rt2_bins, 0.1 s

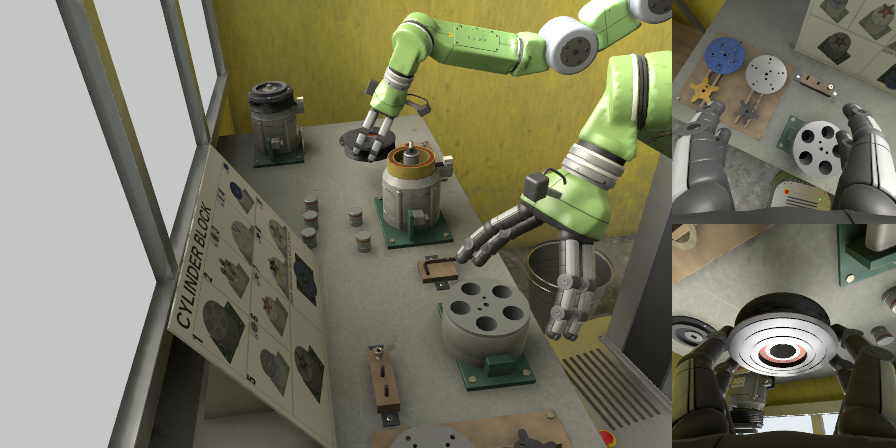R 549 -348 104, 34 -22 -92, 54 84 0, 105, tips 19 -62 148, 18 59 147, -18 60 147, -18 -62 147. L 591 288 200, 54 9 -84, 21 -98 3, 126, tips 18 74 147, 18 -74 147, -18 -74 147, -18 74 147. Base. Camera 899 689 637, -19 -80 -57, -96 29 -8

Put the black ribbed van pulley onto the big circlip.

0 130 140 142 127 128 127 72 128 128 128 128 128 128 128 128 128 128 128 128 128 128 128 128 128 128 0 128 128 128 128 128 128 128 128 128 128 128 128 128 128 128
